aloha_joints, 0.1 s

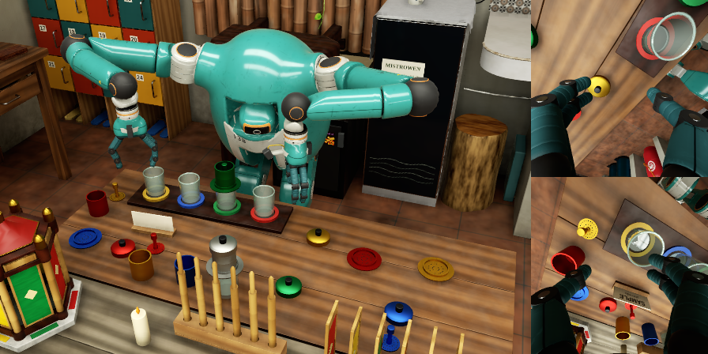R joints 102 93 -67 131 101 -86 -57, 395 -269 898, 1 0 -100, -49 87 -1, 76, tips 0 -47 145, 12 46 146, -12 46 146. L joints 109 81 -71 130 -79 86 -78, 401 203 900, 0 -1 -100, -87 -49 0, 74, tips 0 46 145, 12 -45 147, -12 -45 146. Torso joints 385. Base. Camera 1580 524 1723, -80 -27 -54, -31 95 -2
[1.898, 1.421, -1.243, 2.261, -1.385, 1.506, -1.354, 0.59, 0.000, 0.046, 0.145, 0.012, -0.045, 0.147, -0.012, -0.045, 0.146, 1.772, 1.627, -1.165, 2.284, 1.758, -1.495, -0.998, 0.60, 0.000, -0.047, 0.145, 0.012, 0.046, 0.146, -0.012, 0.046, 0.146, 0.385, 0.000, 0.000, 0.000]

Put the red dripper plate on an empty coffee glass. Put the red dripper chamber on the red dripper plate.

[1.844, 1.541, -1.242, 2.207, -1.395, 1.493, -1.518, 0.58, 0.000, 0.046, 0.145, 0.012, -0.045, 0.147, -0.012, -0.045, 0.147, 1.757, 1.655, -1.165, 2.198, 1.762, -1.501, -1.024, 0.61, 0.000, -0.047, 0.145, 0.012, 0.047, 0.146, -0.012, 0.046, 0.146, 0.384, 0.000, 0.000, 0.000]
